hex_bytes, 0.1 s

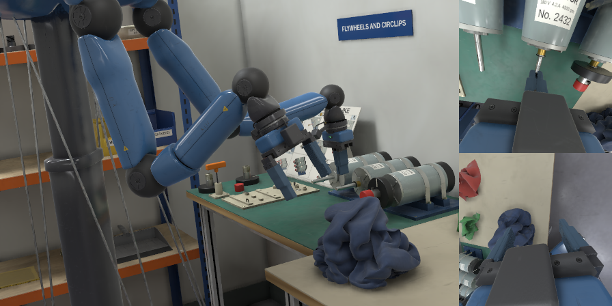R 122 302 1238, 41 90 -16, -76 24 -60, 94. L 295 432 1868, 7 100 1, 46 -2 -89, 3. Camera 562, -2 18 98, 99 11 0

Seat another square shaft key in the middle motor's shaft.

8008008008008008000008088188438217B0801FFF
